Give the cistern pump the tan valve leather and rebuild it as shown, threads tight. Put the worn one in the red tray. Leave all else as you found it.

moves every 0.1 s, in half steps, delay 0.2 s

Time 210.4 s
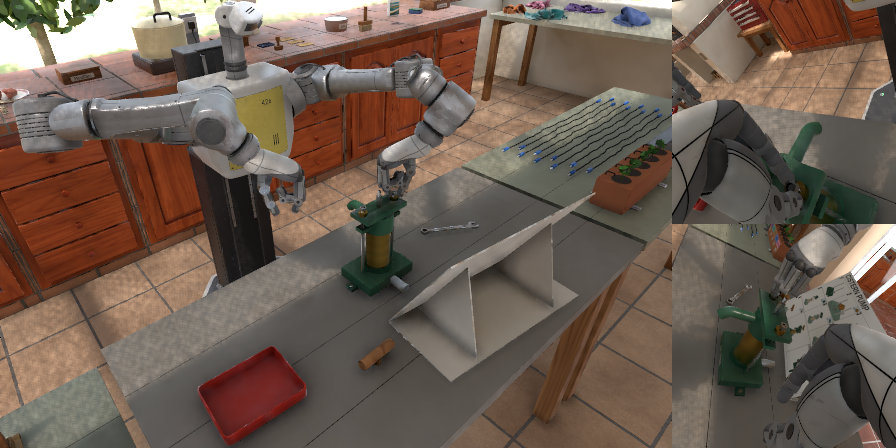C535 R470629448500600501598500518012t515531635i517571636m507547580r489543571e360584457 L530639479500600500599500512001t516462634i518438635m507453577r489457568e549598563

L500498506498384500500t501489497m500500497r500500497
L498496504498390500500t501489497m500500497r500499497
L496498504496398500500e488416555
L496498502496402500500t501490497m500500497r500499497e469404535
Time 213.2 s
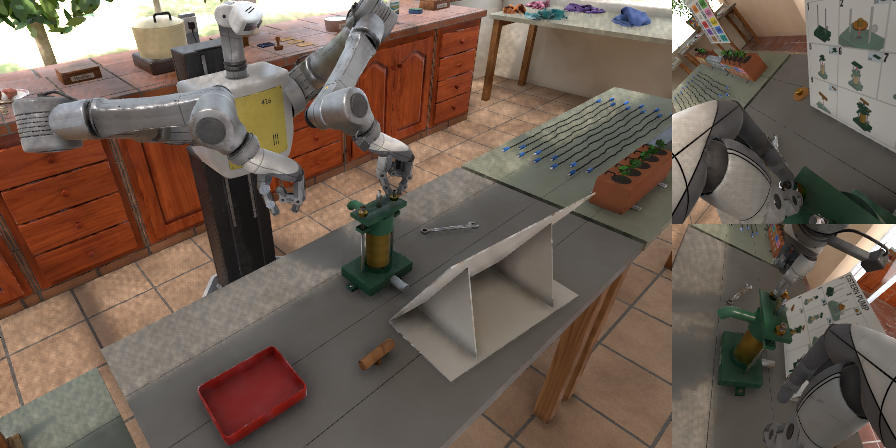C535 R470629448500600500598500518012t515531635i517571636m507547580r489543571e360584457 L530638479500600500404500471001t517461634i518437635m507451568r489453560e520560556

hold
L498502502
hold
L500504502
L500504502500498500500
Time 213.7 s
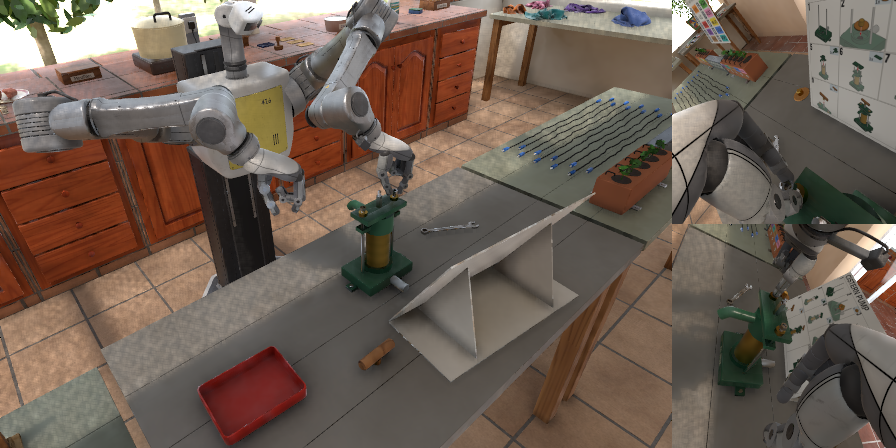C535 R470629448500600500598500518012t515531635i517571636m507547580r489543571e360584457 L530638480500600500404500471001t517461634i518437635m507451568r489453560e520560557

L500502504500484500500
L500498502500470500500
L500498502500464500500
L500500502500462500500
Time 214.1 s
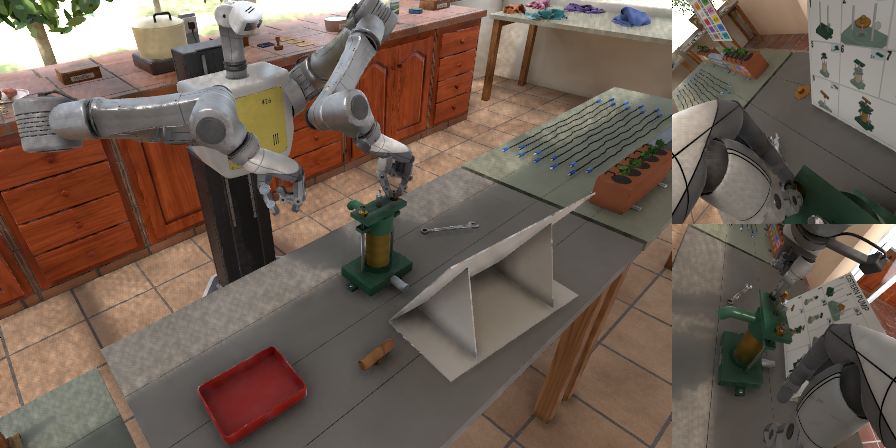C535 R470629448500600500598500518012t515531635i517571636m507547580r489543571e360584457 L530639480500600500406500467001t517461634i518437635m507451568r489453560e519561556

L500500504500462500500
L500498504500464500500
L500498502500478500500
L498498502500492500500
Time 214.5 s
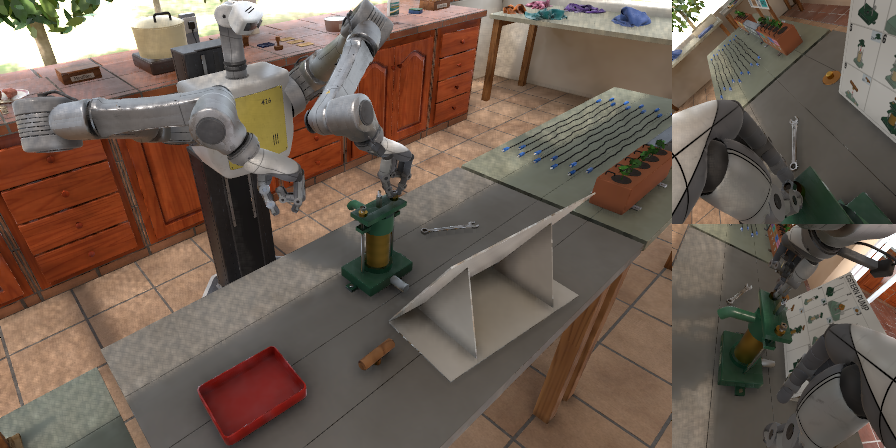C535 R470629448500600500598500518012t515531635i517571636m507547580r489543571e360584457 L530639480500600500418500443001t517461634i518437635m507451568r489453560e516564551

L500498504
hold
Lt501493498i501508497
L500500502500498500500t500498499i500503499e487502491
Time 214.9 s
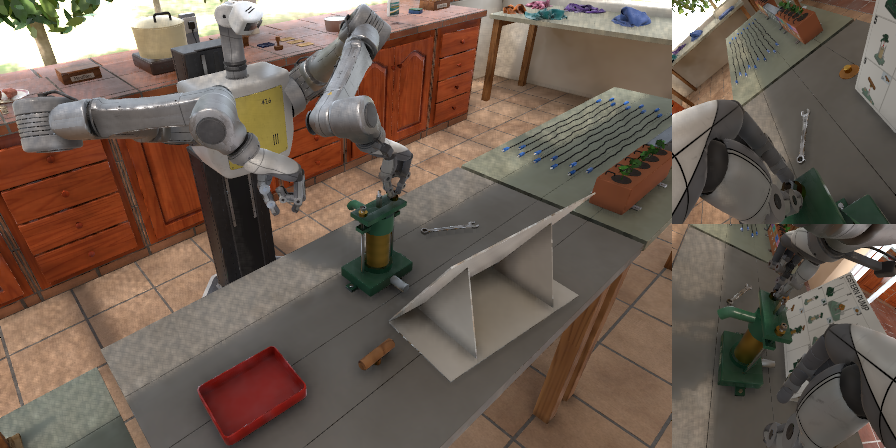C535 R470629448500600500598500518012t515531635i517571636m507547580r489543571e360584457 L530639480500600500424500435001t517461634i518437635m507451568r489453560e515566549

Lt500501500i500499500e481498491
L498498504500500500500
L498498504500504500500i500499500e488498495
L500498504t500501500i500499500e488498495
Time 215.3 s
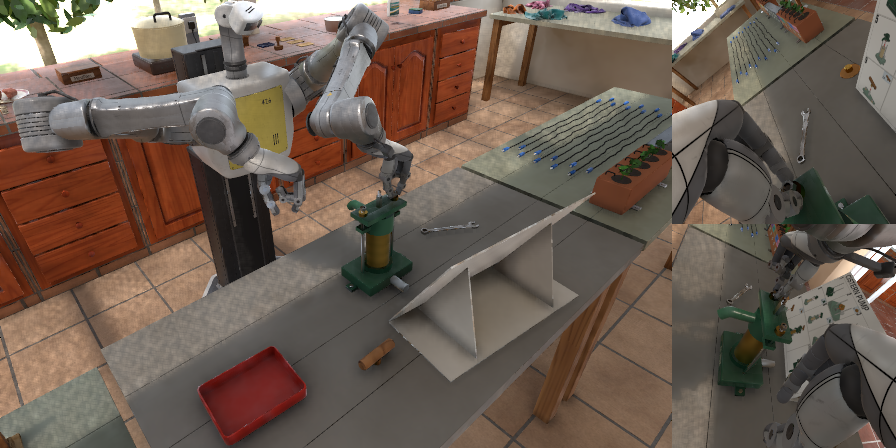C535 R470629448500600500598500518012t515531635i517571636m507547580r489543571e360584457 L530639479500600500425500434002t516462634i517436635m507451568r489453560e513565548

L500496504500500500500t500503500i500497500
L500484502t499506500i499495500m500501503r500501503
L500474504i499496500m500502505r500501505
L500468504m500501508r500501506
